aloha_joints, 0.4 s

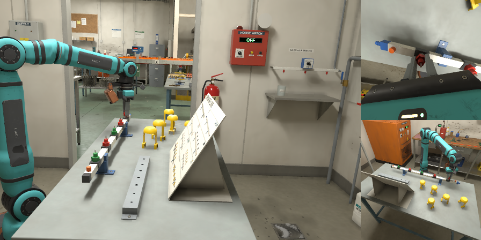R joints -57 -7 109 0 78 -162, 346 437 103, 0 0 -100, 63 -78 0, 22. Camera 865 -1007 446, -16 96 -24, 98 17 4
[-0.990, -0.120, 1.897, 0.004, 1.363, -2.828, 0.20]

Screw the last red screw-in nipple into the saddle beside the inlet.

[-0.991, -0.118, 1.915, 0.004, 1.344, -2.638, 0.00]
